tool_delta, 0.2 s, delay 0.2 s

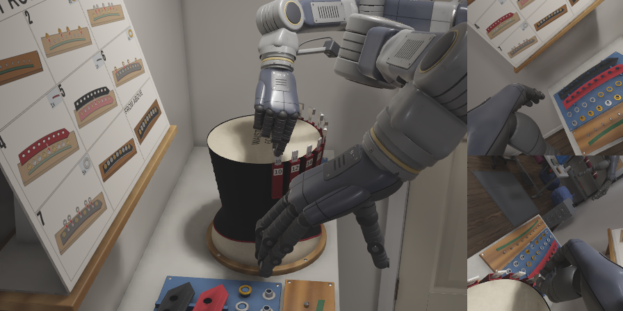R 59 445 878, -18 98 0, 8 1 -100, 0, tips 15 39 124, 16 55 125, 7 45 63, -10 43 56, -22 42 51. L 80 366 461, 0 100 0, 99 0 -14, 96, tips 15 12 123, 21 -106 124, 4 -106 125, -13 -107 122, -28 -104 102. Base. Camera 728, -2 46 89, 100 5 0

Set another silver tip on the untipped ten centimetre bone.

R502499509500500500501t503520491i505478490m500500500r500499500l501500500 L500500500 B500500500
